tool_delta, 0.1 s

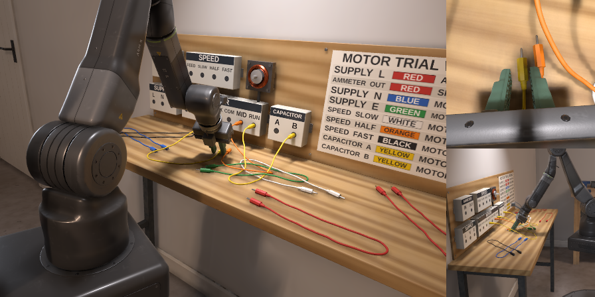R 2 351 950, 20 82 53, 93 0 -36, 22. Base. Camera 1187, 2 34 94, 100 -5 0

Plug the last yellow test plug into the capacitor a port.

R507500504500500500500 B500500500
